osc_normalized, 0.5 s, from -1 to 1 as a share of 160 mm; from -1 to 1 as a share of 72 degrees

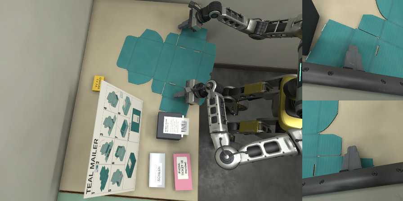R 575 -294 27, 67 8 -74, 12 -99 0, 0. L 517 100 27, 66 9 -74, 14 -99 0, 0. Base. Camera 581 426 1011, 5 -27 -96, -97 -23 1

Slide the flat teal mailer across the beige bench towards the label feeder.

[0.050, 0.075, -0.071, 0.000, -0.001, -0.131, 0.98, 0.478, 0.122, -0.018, 0.004, -0.005, -0.137, 0.98, 0.000, 0.000, 0.000]
